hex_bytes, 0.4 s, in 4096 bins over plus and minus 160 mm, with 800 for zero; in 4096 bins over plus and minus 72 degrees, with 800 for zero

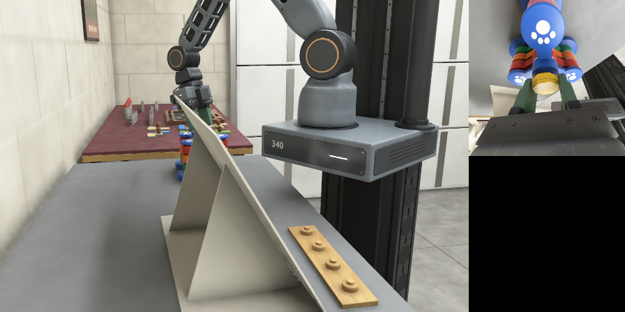R -98 211 1193, 24 95 -20, 64 0 77, 40. Base. Camera 360, 0 25 97, 100 1 0

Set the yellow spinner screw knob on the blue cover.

80B7C67FE92F801BA8AF4800800800
